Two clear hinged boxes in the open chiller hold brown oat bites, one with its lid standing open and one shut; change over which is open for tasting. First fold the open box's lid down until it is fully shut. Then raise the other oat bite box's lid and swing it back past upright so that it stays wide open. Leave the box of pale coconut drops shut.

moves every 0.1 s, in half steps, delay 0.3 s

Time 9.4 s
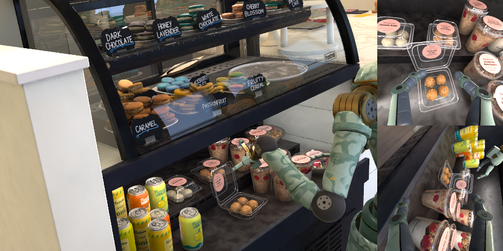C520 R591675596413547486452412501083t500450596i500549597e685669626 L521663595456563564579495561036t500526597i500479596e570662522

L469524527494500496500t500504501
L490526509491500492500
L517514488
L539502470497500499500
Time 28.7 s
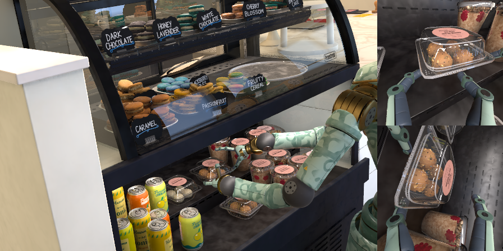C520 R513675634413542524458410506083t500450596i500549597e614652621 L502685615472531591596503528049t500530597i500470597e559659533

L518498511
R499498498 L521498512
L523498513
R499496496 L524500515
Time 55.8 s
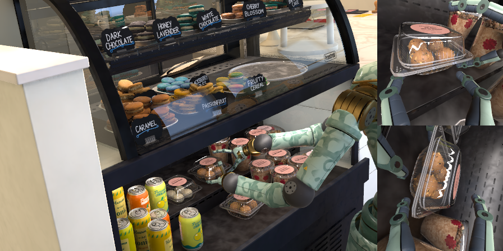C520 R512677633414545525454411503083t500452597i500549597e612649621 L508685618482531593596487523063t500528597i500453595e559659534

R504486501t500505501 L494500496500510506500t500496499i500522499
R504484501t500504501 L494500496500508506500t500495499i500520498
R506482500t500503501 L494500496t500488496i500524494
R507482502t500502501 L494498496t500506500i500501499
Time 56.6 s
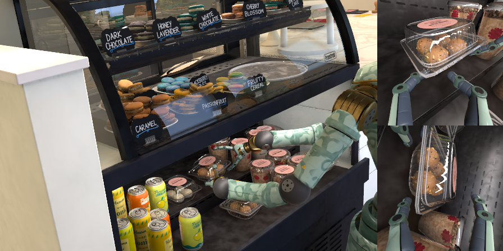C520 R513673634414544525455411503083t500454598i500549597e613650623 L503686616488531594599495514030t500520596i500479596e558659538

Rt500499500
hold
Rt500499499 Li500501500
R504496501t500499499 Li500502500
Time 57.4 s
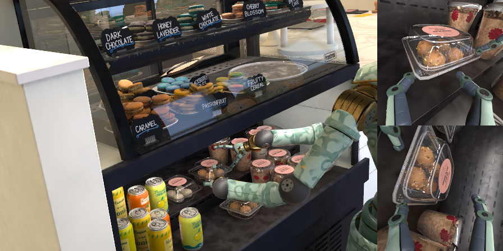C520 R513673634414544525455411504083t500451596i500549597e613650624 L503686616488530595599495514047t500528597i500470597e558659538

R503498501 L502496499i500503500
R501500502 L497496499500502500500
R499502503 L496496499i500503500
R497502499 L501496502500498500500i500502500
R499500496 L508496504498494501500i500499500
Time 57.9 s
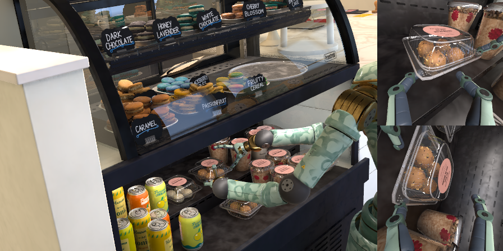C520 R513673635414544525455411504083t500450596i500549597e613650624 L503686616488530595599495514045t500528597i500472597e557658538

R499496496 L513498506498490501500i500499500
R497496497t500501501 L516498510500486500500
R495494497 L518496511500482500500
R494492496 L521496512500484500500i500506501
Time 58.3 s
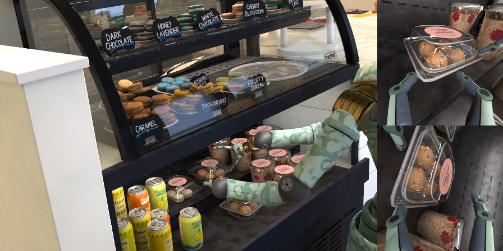C520 R512674634414544525455411504083t500450596i500549597e612649623 L503686616486531594599495516046t500528597i500471597e558659537

R494492496t500504502 L521496514500488500500i500510501
R494492496t500506503 L520494515500492500500i500516501
R494490496t500508504 L520494515502494499500i500522501
R492490494t500510504 L522494516502496499500i500527501
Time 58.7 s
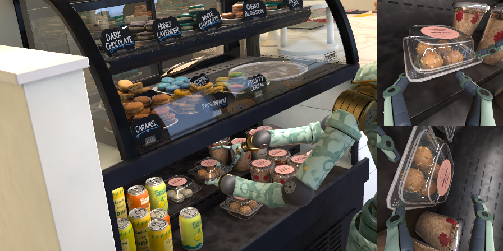C520 R510673634414545525454411503083t500446594i500549597e610647622 L506686618475531592596495528057t500528597i500460596e560659533

R491488492t500512505 L523494518501498497500i500532500
Rt500514506 L520496517i500539500
Rt500516507 L517496513i500545500
R497492491t500518507 Li500551498
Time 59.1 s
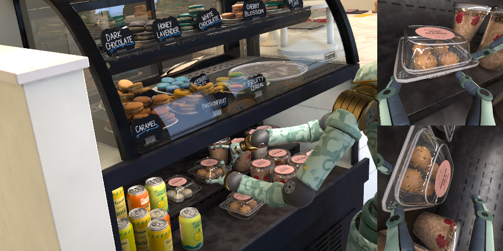C520 R509673635415545525454411502083t500443593i500549597e609645622 L508685620470531590594495533067t500528597i500449593e559658532

Rt500520508 Lt500499500i500555496
Rt500522508
Rt500523508
R496490487t500524508 L514498512
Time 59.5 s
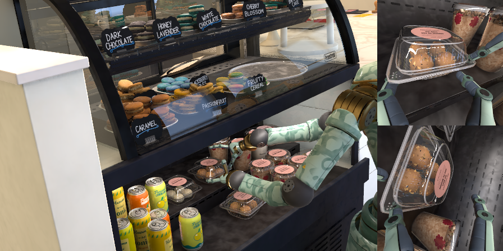C520 R509673635415546525453412501083t500443592i500549597e609645622 L509685621469531590594494534070t500528597i500447592e559658532

Rt500525508 L515498514t500501500
R498490486t500526508
R497490484t500527508 L518498515
Rt500528507
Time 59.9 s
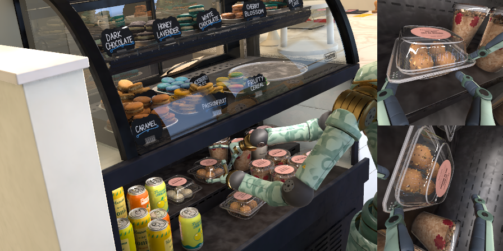C520 R509673635415546525452412501083t500444593i500549597e609644622 L509685621469531590594494534069t500527597i500447592e559658532

R494490483t500528507 L518496517
Rt500529507 Li500556496
Rt500529506
Rt500529506
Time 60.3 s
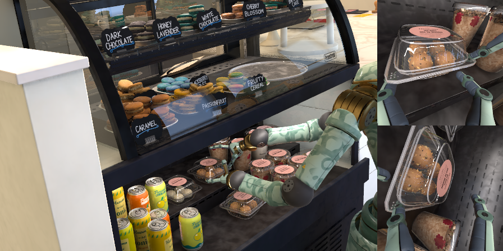C520 R509673635415547526452412501083t500446595i500549597e609645622 L509685621468531590594494535071t500528597i500446591e559658532

Rt500529506
Rt500529505
hold
hold
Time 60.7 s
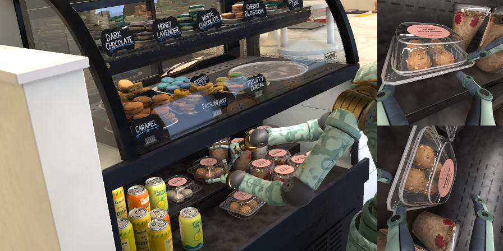C520 R509673635415547526452412501083t500449596i500549597e609645622 L509685621468531590594494535073t500528597i500444590e559658532

hold
hold
hold
hold
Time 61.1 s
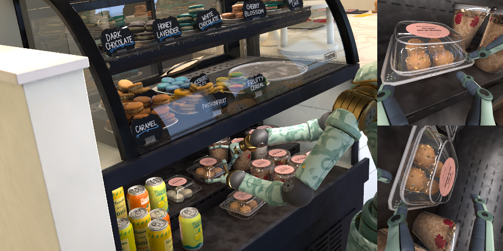C520 R509673635415547526452412501083t500450596i500549597e609645622 L509685621468531590593494535073t500528597i500444590e559658532

hold
hold
Rt500526504
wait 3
Rt500525504
hold
hold
Rt500524505
hold
hold
Rt500524505
hold
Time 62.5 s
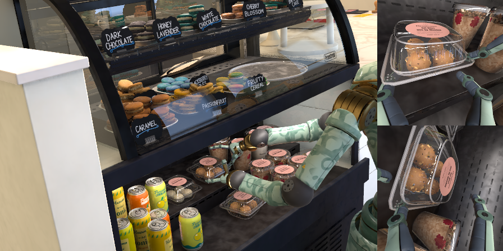C520 R509673635415547526452412501083t500450596i500549597e609645622 L509685621468531590593494535073t500528597i500444590e559658532

L516496516499504498500
L516496518501500497500
L514496518501498496500
Rt500524505 L515494520503496495500
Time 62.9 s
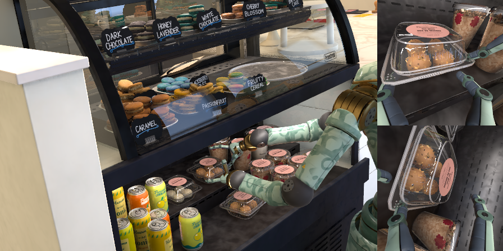C520 R509673635415547526452412501083t500449596i500549597e609645622 L509685621468531590593494535073t500528597i500444590e558658532

L515492520503496495500
L515494520503496495500
L514494518501498497500e508512518
L516496516e502504512
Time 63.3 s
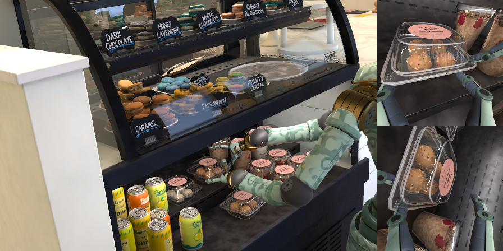C520 R509673635415547526452412501083t500449596i500549597e609645622 L509685622464531588591491540073t500528597i500444590e560659533

Lt500503501i500533509e499502511
L515498514501504497500t500495500i500539507
Rt500523505 L515498514t500487499i500548506
Li500550507
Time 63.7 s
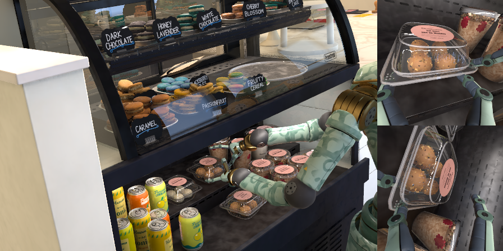C520 R509673635415547526452412500083t500449596i500549597e609645622 L508684622461531587590490543073t500528596i500444590e561660534

L515494514501502497500
L516492516504502494500
Rt500520504 L516490516506504492500t500496499
Rt500519504 L514490518505504490500i500550507
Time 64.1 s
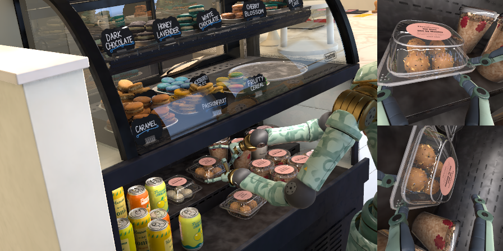C520 R509673635415546526452412501083t500452597i500549597e609645622 L509684623462531587590490543070t500521596i500440589e561661534

Rt500518504 L514490518506504492500
Li500550508
Rt500518504 Lt500499500
Rt500517504
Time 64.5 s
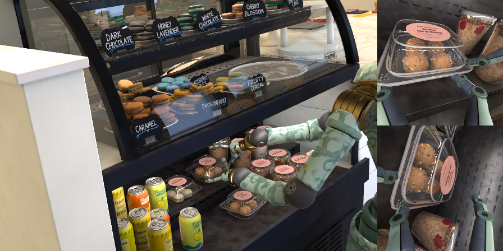C520 R509672635415546526452412500083t500452597i500549597e609645622 L509684623463531588589484543069t500518596i500439588e560660533

hold
Rt500516504 L512492517503502497500
L512490517504500494500
Rt500516504 L512488517506500492500
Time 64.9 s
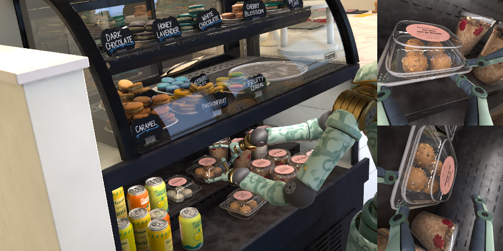C520 R509672635415547525452412500083t500451597i500549597e609645622 L509683623464530588589483542069t500518596i500438588e560660533

Rt500515504 L510488518506500492500
L510488518
Rt500514503 L510488518505500496500
Rt500513503
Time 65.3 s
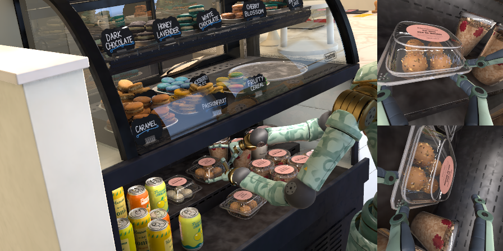C520 R509672635415546525452412500083t500452597i500549597e609644622 L509683623464530588588480543069t500518595i500438588e561660534

Rt500512503
hold
Rt500511503
Rt500511502 L509488520506500494500
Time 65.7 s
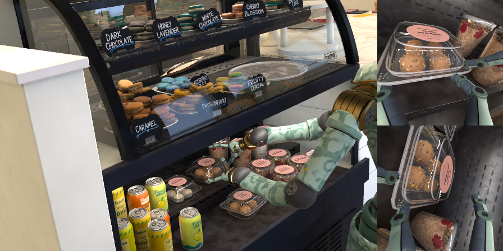C520 R509672635415546525452412500083t500452597i500549597e609644622 L509683623463530588587479544069t500518595i500438588e561660534

Rt500510502 L509486520508498491500
L506484519508498491500
Rt500509502 L508488518506498492500
Rt500507502
Rt500506502
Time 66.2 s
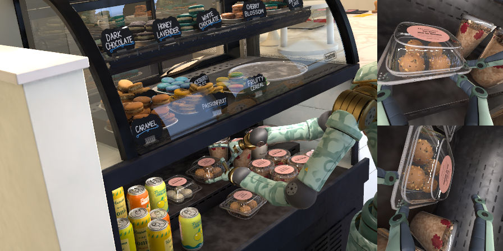C520 R509672635415546525452412500083t500453597i500549597e609644622 L509682623463530588586476545069t500518595i500438588e562661534

Rt500505502 L509494516
hold
Rt500504502
L510492518504500494500
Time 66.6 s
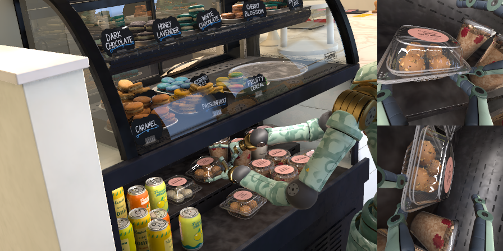C520 R509672635415546526453412500083t500453597i500549597e609645622 L509682623462530588585474546069t500518595i500438588e562661535

Rt500504502 L511490520508498491500
Rt500504502 L511490520507498489500
Rt500504501
L512494517504500494500
Rt500504501
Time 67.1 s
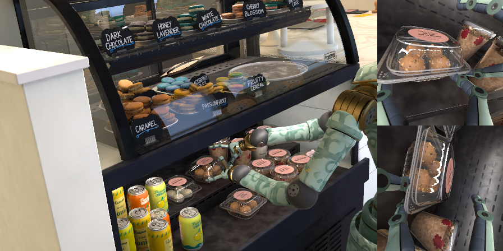C520 R509672635415546526453412500083t500451597i500549597e609645622 L509681624461529587583471547069t500518596i500438588e563662536

hold
Rt500504502
L512492517504502494500
L511492520506500492500
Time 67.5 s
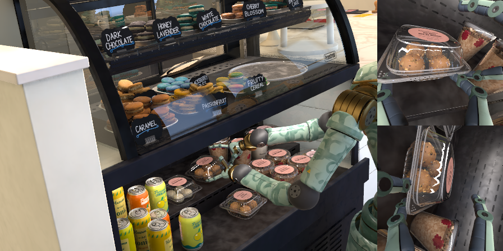C520 R509672635415545526453412500083t500451596i500549597e609645622 L509681624461530587583470548069t500518595i500438588e564663536

L511490520508498491500
Rt500505502 L513490519508498491500
L513492519508498491500
hold
hold
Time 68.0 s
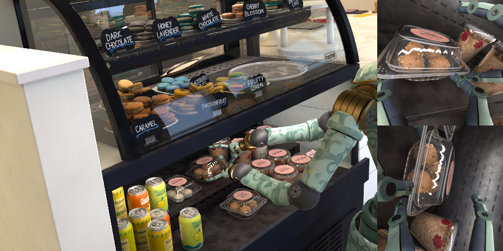C520 R509672635415545526453412500083t500449596i500549597e609645622 L509680625460529587581467548068t500517595i500438588e565664537

Rt500507503 L511498513502504499500i500550508
L513500513501506502500t500507502i500542510
L514502512499508504500t500519502i500528510
Rt500509503 L514504512499510504500t500526501i500519509
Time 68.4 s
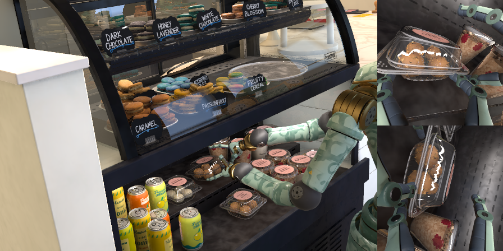C520 R509672635415545526453412500083t500448596i500549597e609645622 L509680625459529587580466549068t500517595i500438588e565664538

R499494484t500510504 L513504508500514506500t500525499i500521509
R501494483t500511504 L513504500498518507500t500520497i500527511
R503494482t500512505 L508508493496520508500t500507499i500525513
R505496482t500513505 L505510490497520509500t500495500i500529513
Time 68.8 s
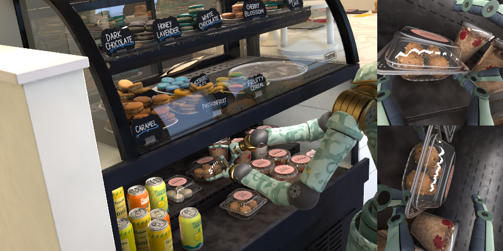C520 R509672634415546526453412500083t500446594i500549597e609645621 L510681625462529588585472545083t500534598i500435586e562661535

R503498484t500513505 L503508489497520511500t500483500i500539513
R504500486t500512504 L503506489496520512500t500476499i500548512
R504500488 L500506487496520512500i500547511
R508502491t500512504 L496504487497522511500t500495500i500540509
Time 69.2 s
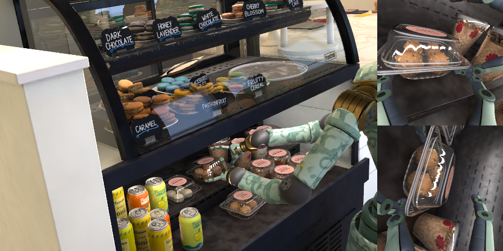C520 R510673632414545525454411502083t500449596i500549597e610647621 L510683622471529591591480535083t500539597i500437588e558658532

R507504496 L494504487497522511500t500500501i500540507
R507504502 L491504486497520511500t500499500i500539504
R510502505 L487502485498514507500t500497499i500538501
R510502505 L486500488t500496498i500535498
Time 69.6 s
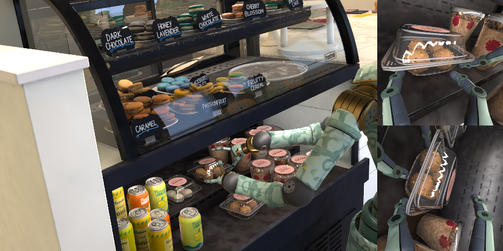C520 R511674631414545525454411502083t500450596i500549597e611649621 L508685618481530594597489523059t500520597i500450596e559659534

R510502505t500507502 L484498490t500492497i500534492
R510500505 L487500492t500488495i500528489
Rt500503501 L492498496t500507501i500500498
Rt500502501 Lt500516503i500485500
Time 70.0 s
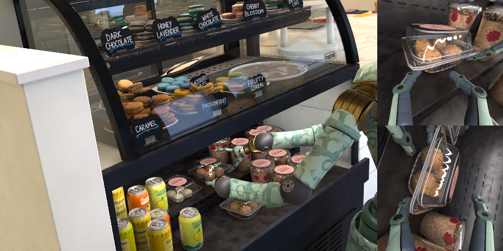C520 R513676633414545525454411503083t500455598i500549597e613651622 L504686615487531594598493516031t500517596i500475599e558658536

Rt500499500 L502496499t500518503i500480502
Rt500497499 Lt500509501i500484500
Rt500496498 Lt500503500i500492500
Rt500495498 Li500501500
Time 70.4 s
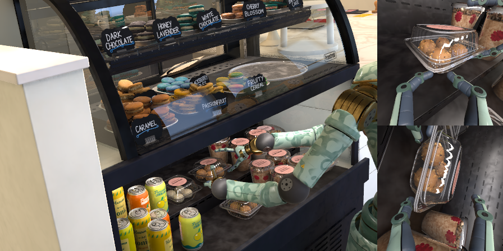C520 R513676633414544525455411503081t500457599i500549597e614651622 L502686614487531594599493516033t500522596i500478596e557658537

R503500501 L504498499499496503500i500504500
R503502501t500497499 L508500499497492505500i500505500
R502502499 L511500501497490505500
R499502498 L511498503499490503500
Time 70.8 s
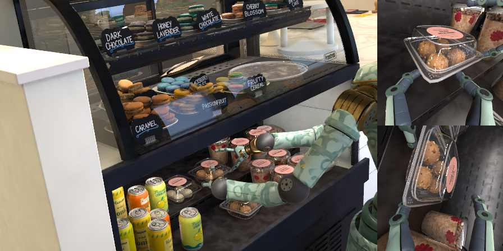C520 R513676633414544525455411504083t500452597i500549597e614651622 L502686614487531594599493516048t500528597i500469597e557658536

R499502496 L512496504500490500500
R499498496 L513498506500490500500
R501498496 L511498507500492500500
R501496497 L508496504
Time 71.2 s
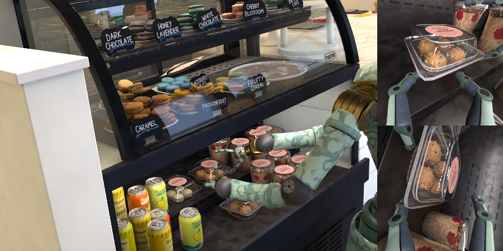C520 R513677633414544525455411504083t500450596i500549597e613650621 L504686615479531593597496523044t500528597i500472597e559659533

hold
Rt500501500 Li500504500
hold
R504498501499504503500t500502501 L502498499i500506501
